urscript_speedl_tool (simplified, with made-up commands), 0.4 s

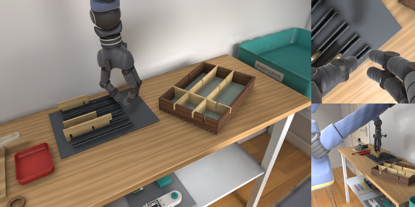R -124 449 629, 5 100 -2, 95 -6 -31, 14, tips 0 -19 177, 15 17 178, -15 17 178. Base. Camera 1425, -2 61 79, 100 4 0

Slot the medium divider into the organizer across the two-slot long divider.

speedl(in_tool([-0.148, -0.179, 0.000, 0.01, -0.05, 1.12]), a=5)
rq_move(232)
set_thumb([0.000, 0.000, 0.000])
set_index([0.000, 0.000, 0.000])
set_middle([0.000, 0.000, 0.000])
set_base([0.000, 0.000, 0.000])
